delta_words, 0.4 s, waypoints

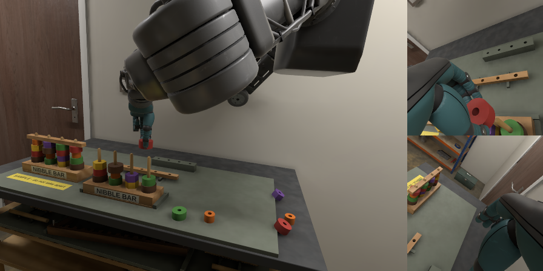R -143 -2 954, 0 100 0, -96 0 26, 96, tips 15 -12 123, 21 106 124, 4 106 125, -13 107 122. L -162 191 675, 1 100 0, 25 0 -97, 34, tips 15 -21 125, 24 -71 125, 6 -70 125, -10 -43 56. Base. Camera 400, 2 23 97, 100 -7 0

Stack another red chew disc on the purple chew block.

R right 0 tipaway 0 L left 55 up 6 away 24 tipaway 0 close 16t503478494i499512498m499510498r500500500 B500500500
